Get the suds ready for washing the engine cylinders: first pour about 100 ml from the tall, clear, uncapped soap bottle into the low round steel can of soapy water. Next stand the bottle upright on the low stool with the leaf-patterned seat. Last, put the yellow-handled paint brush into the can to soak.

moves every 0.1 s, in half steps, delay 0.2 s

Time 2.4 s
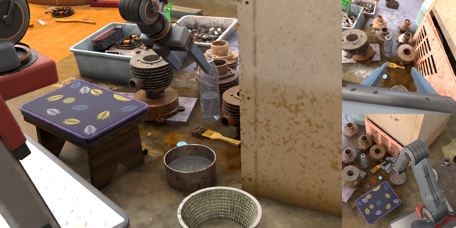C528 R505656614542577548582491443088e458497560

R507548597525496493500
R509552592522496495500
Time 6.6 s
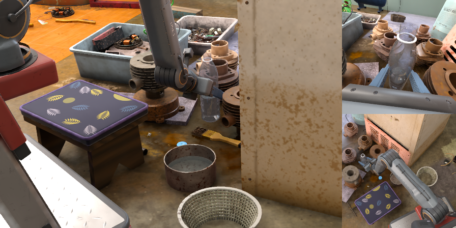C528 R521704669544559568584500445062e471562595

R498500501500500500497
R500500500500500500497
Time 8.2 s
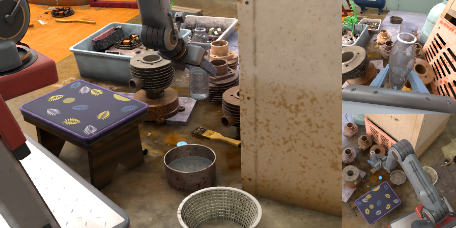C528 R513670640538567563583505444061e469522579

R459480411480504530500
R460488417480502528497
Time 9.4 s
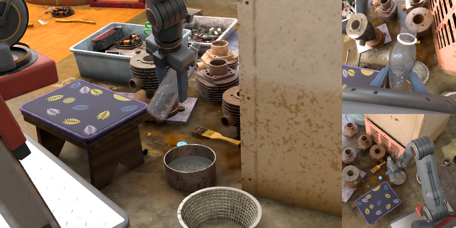C528 R490668597497594535570527434060e467500554

R453538442483504525500
R451546438482504528500
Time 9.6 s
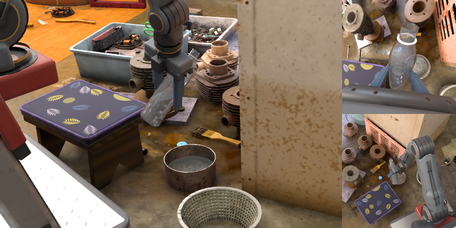C528 R486671591490595530567529432060e470501554

R449554437480504530500
R448560440481504532497
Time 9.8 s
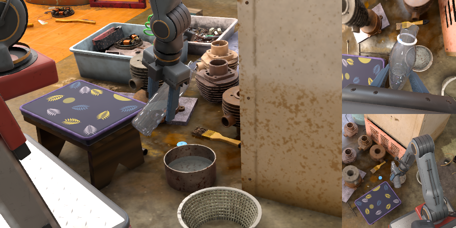C528 R481675585481595524563531429060e473504554

R447566443481504532500
R449570448482502528500
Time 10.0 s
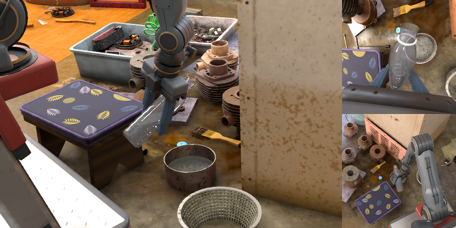C528 R475682578470594518558533426060e479509554

R453574453484502524500
R460570463488502518500
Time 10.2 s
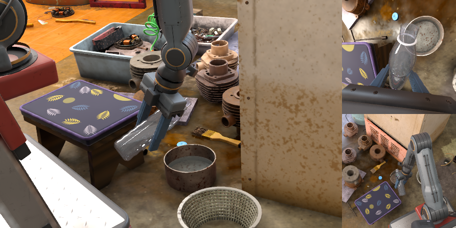C528 R469689571459591512553534422060e485518555

R471560473491502510500
R479548483496500506500
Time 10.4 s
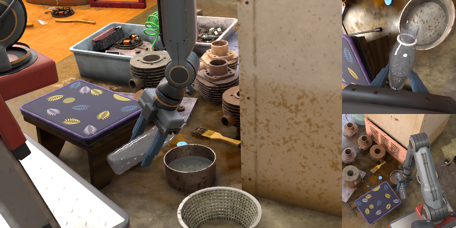C528 R464698566452587507550534420060e491528557

R486536489
R493520494498500501500
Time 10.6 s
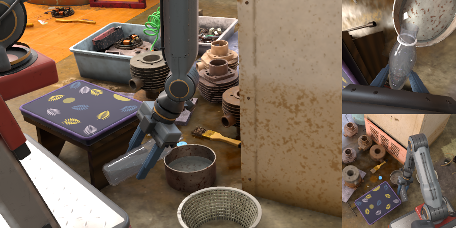C528 R461704564449586505548534419060e495536558

R499506498
hold
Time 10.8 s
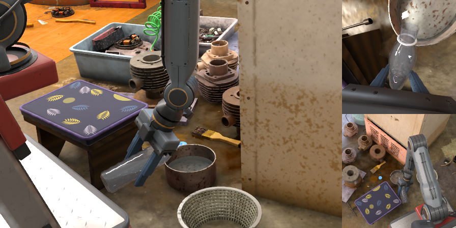C528 R460708563448585505548534419060e497541559

hold
hold
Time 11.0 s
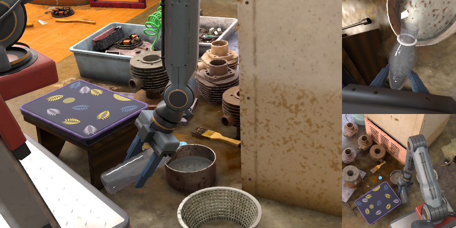C528 R460708563448585505548534419060e497542559

hold
hold
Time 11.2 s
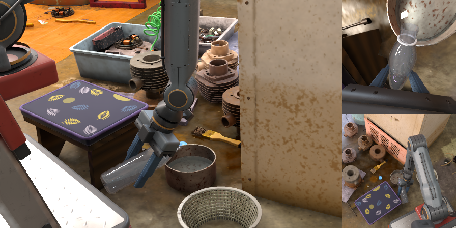C528 R460708563448585505548534419060e497542559

hold
hold
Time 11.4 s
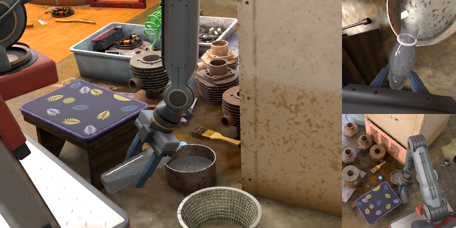C528 R460708563448585505548534419060e497542559

hold
hold
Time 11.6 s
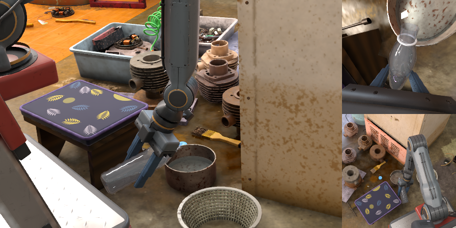C528 R460708563448585505548534419060e497542559

hold
hold
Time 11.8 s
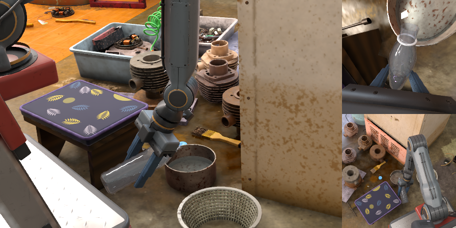C528 R460708563448585505548534419060e497542559

hold
hold
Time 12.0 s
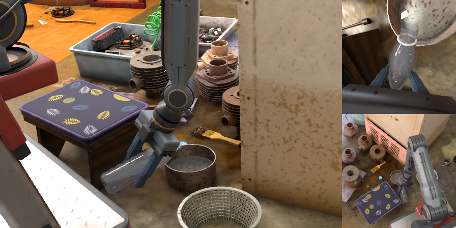C528 R460708563448585505548534419060e497542559

hold
hold
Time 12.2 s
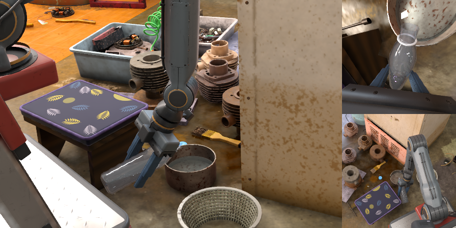C528 R460708563448585505548534419060e497542559

hold
R500498500499500503500
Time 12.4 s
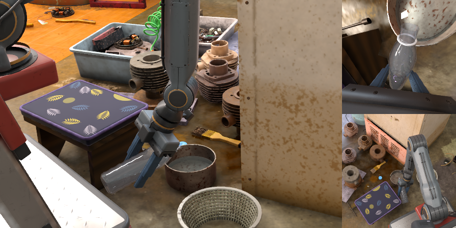C528 R460708563448585505548534419060e497542559

R498496501497498508500
R497496499494496511500
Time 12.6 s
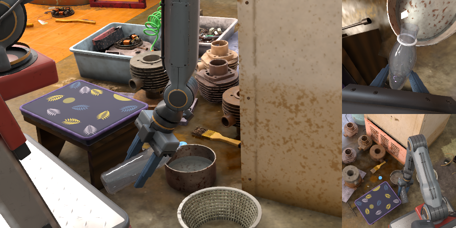C528 R460708563448585505548534419060e497542559

R496492495493498514500
R497486497493500514500
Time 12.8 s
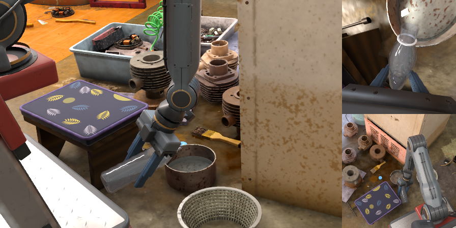C528 R460708563445584503548534419060e497543559

R497486499493500514500
R497486499492498512500
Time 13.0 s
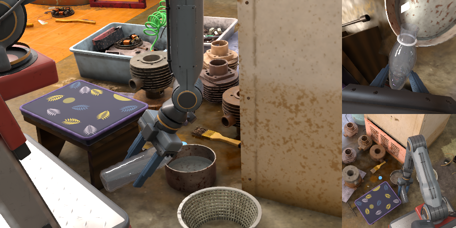C528 R459707562441581500546534418060e497544560

R497488499494500511500
R497488499496500511500
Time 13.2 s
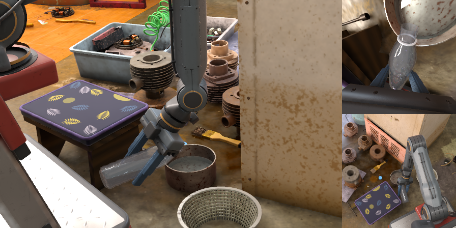C528 R459706562437577498545534417060e497545560

R499490498496500511500
R502490499495500509500
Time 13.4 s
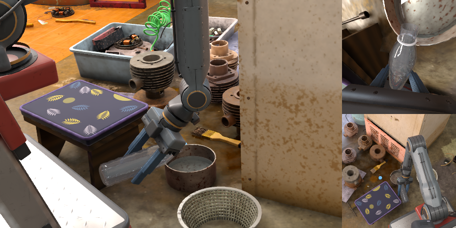C528 R459704562434575496543534417060e498546560

R500490500496500506500
R500492500498500505500
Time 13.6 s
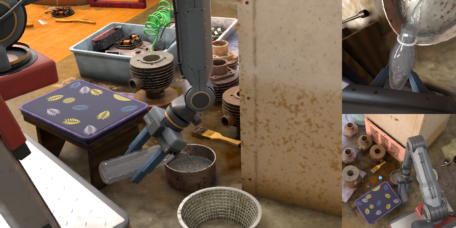C528 R459703562431572495542534416060e498547560

R500494500498500505500
hold
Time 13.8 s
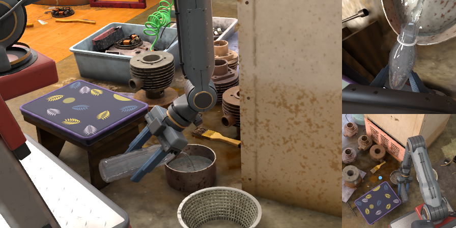C528 R459702562429570494541534416060e498548560

R500498500
hold
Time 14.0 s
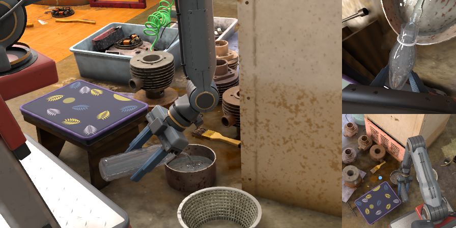C528 R459702562428569493541534415060e498548560

hold
R500498500500500500497
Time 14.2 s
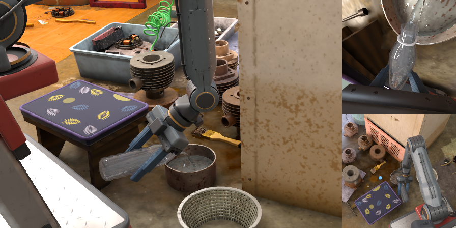C528 R458702562428569493541534415060e498548560

hold
hold
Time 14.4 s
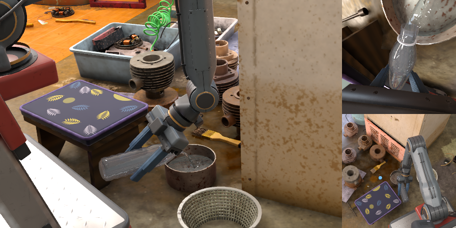C528 R458702562428569493541534415060e498548560

hold
hold
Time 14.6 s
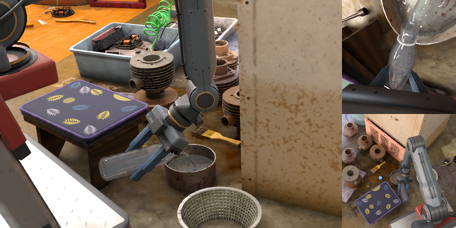C528 R458702562428569493541534415060e498548560

hold
hold
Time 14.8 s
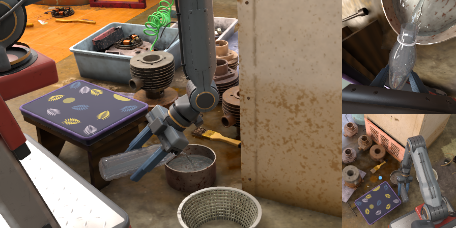C528 R458702562428569493541534415060e498548560

hold
hold
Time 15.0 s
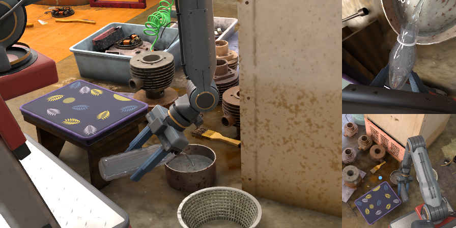C528 R458702562428569493541534415060e498548560

hold
R500500500500500500497
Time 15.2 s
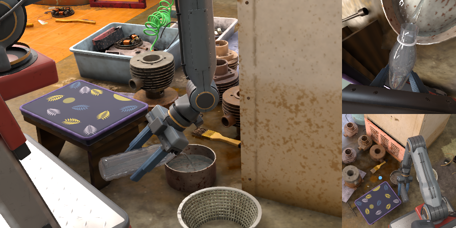C528 R458702562428569493541534415060e498548560

hold
hold
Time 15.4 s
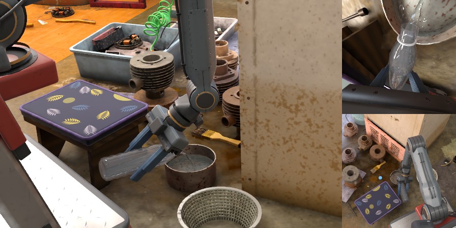C528 R458702562428569493541534415060e498548560

hold
hold
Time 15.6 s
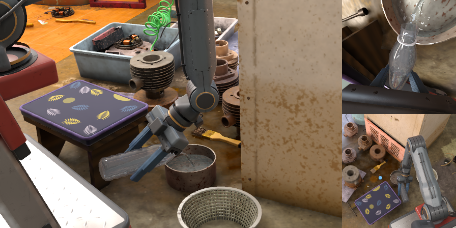C528 R458702562428569493541534415060e498548560

hold
hold
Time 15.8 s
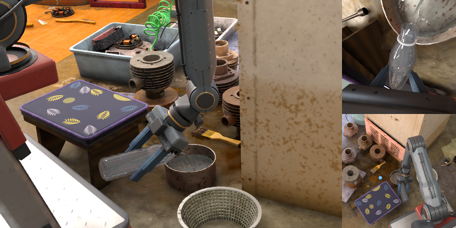C528 R458702562428569493541534415060e498548560

hold
R501500502
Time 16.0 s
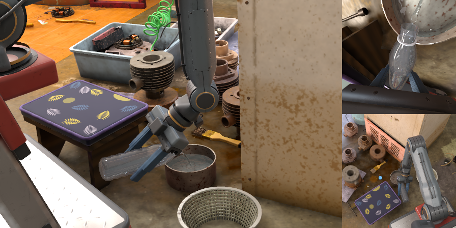C528 R458702562428569493541534415060e498548560

R501510502506500489500
R503518503513500479500
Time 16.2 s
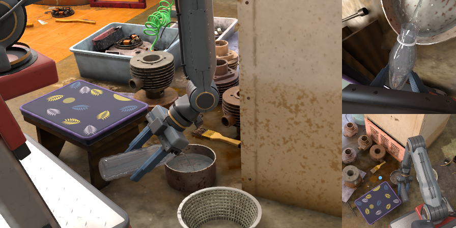C528 R458702562428569493541534415060e498548560

R507506501517498473500
R513486499518496472500
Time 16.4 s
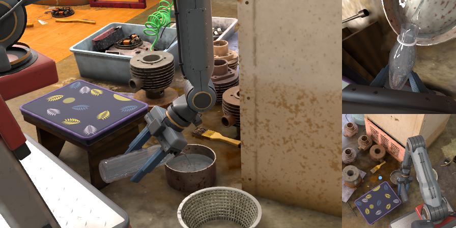C528 R458704562432573495543535416060e498548560

R519454494522488480500
R520428491523480488497
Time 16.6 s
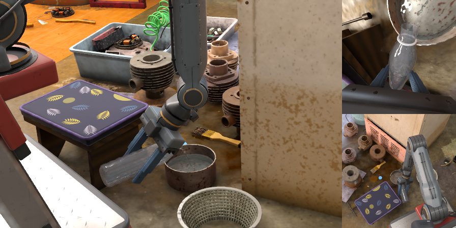C528 R459704562440580500547536419060e497544559

R518428492525476491500
R515442495526476495500
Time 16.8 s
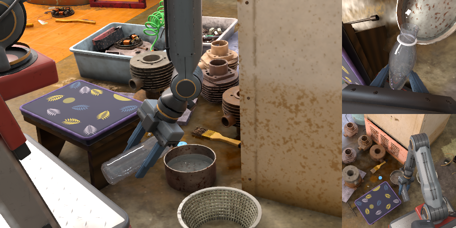C528 R462698561445584504554539425060e495536556

R514450498526476495500
R512452502526474495500
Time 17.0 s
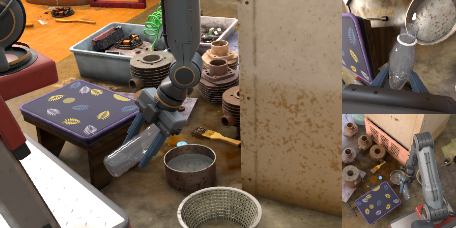C528 R464690561447585507562544435060e493527552

R507452506526474495500
R504452509526474495500
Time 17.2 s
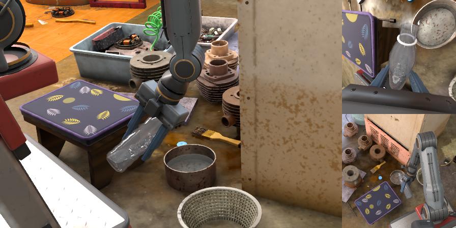C528 R465685561448585511569549446060e491521548

R501452513526476495500
R498454516525476493500
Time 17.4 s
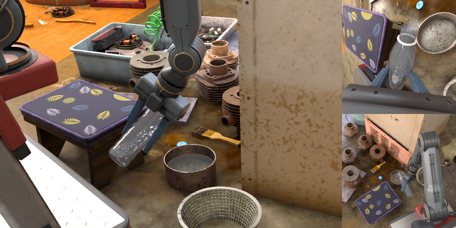C528 R466680562449585515575552458060e489516545

R494456522525476493500
R491458524526474495500
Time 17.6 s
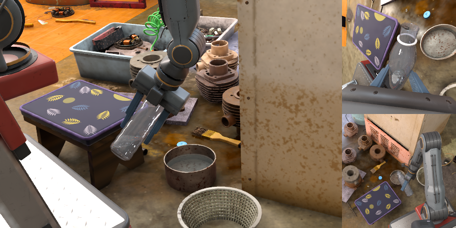C528 R466675563450584518579554471060e486512543

R488460527526474495500
R484462529526476495500
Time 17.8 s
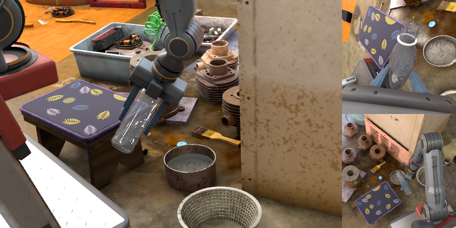C528 R465670566450584522583554484060e483507542

R483466531526476495500
R481466532526474495500
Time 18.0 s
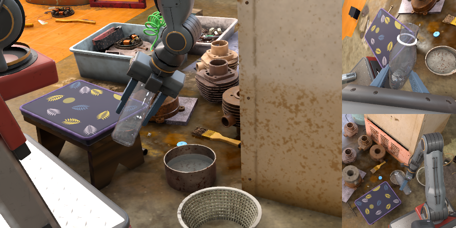C528 R464665569449583525585553498060e480504542

R478468534526474495500
R476470535526476495500
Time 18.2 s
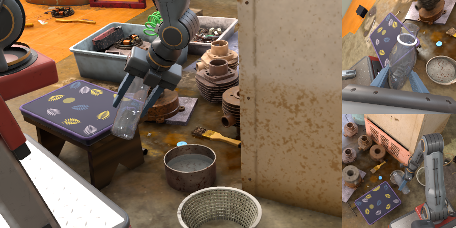C528 R462662572449581529586550512060e478502542

R477474536526476495500
R477474536526476495500
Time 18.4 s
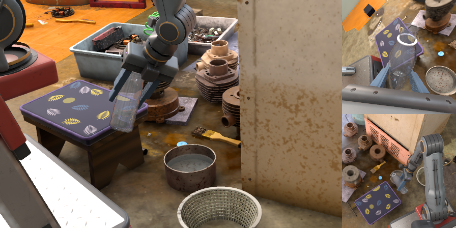C528 R459658576447579532585547525060e475500542

R476476535525476493500
R474476535526476495500
